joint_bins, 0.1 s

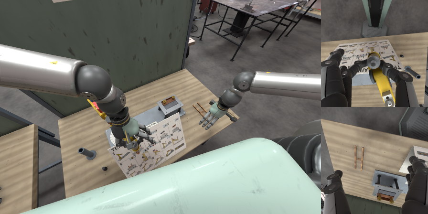R joints 103 83 -129 125 -64 -22 9, 373 -422 216, 15 -8 -99, -48 87 -14, 126, tips 0 -86 138, 23 85 140, 0 85 140, -23 84 140. L joints 114 20 -112 132 -58 21 116, 292 44 349, -24 -4 -97, -8 100 -2, 18, tips 0 17 143, 23 -77 145, 0 -19 145, -23 -77 145. Torso joints 933. Base. Camera 118 -24 836, 54 -16 -83, -28 -96 0

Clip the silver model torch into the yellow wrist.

128 129 128 129 128 128 128 255 128 128 128 128 128 128 128 128 128 128 128 128 128 128 128 129 128 127 129 0 128 126 127 128 128 128 128 130 126 128 128 128 128 128 128 128
